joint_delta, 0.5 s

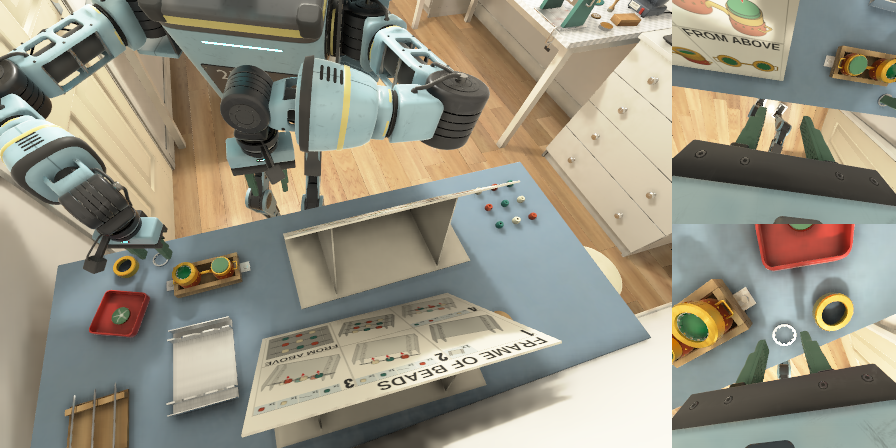R joints 111 31 -94 90 -94 83 -129, 542 -152 36, 0 1 -100, 15 -99 -1, 45. L joints 125 32 -87 115 -79 94 -77, 418 102 175, 1 0 -100, 33 -94 0, 48. Torso joints 421. Base. Camera 778 266 691, -49 -3 -87, -13 99 4

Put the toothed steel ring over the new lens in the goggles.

R495500498499497496499500 L532703566626583569442500 B500500500
